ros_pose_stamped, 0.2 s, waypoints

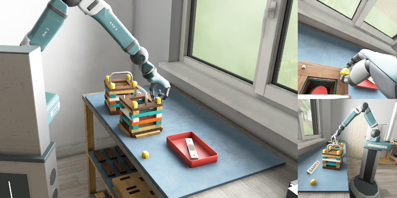R 271 -507 174, 16 12 -98, 8 -99 -11, 11, tips 14 27 124, 16 64 124, 6 43 71. Base. Camera -1036 -507 714, 92 3 -38, 4 -100 3
pose: {position: {x: 0.2706, y: -0.5069, z: 0.1744}, orientation: {x: -0.994, y: -0.036, z: -0.085, w: 0.058}}
gripper: {position: 0.0114}
thumb: {thumb_x: 0.0136, thumb_y: 0.0272, thumb_z: 0.1240}
index: {index_x: 0.0164, index_y: 0.0638, index_z: 0.1245}
middle: {middle_x: 0.0062, middle_y: 0.0434, middle_z: 0.0711}
base: {forward: 0.0000, left: 0.0000, turn_left: 0.000}

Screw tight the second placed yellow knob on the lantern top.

pose: {position: {x: 0.2693, y: -0.5071, z: 0.1755}, orientation: {x: -0.992, y: 0.002, z: -0.112, w: 0.056}}
gripper: {position: 0.0147}
thumb: {thumb_x: 0.0146, thumb_y: 0.0242, thumb_z: 0.1240}
index: {index_x: 0.0155, index_y: 0.0652, index_z: 0.1244}
middle: {middle_x: 0.0062, middle_y: 0.0434, middle_z: 0.0724}
